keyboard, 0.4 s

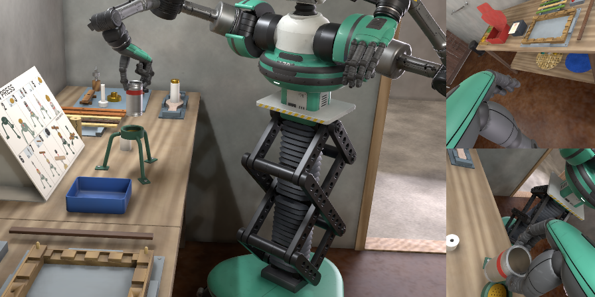R -240 420 1620, -1 100 -1, 74 1 67, 42, tips 14 17 124, 24 74 125, 7 73 125, -10 43 56, -22 42 51. L 325 275 1236, 0 100 0, 65 0 76, 96, tips 15 12 123, 21 -106 124, 4 -106 125, -13 -107 122, -28 -104 102. Base. Camera 1472, 2 35 94, 100 -5 0

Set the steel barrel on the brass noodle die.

R> x14 thumb 2 0 1 B 41 38 -0.1
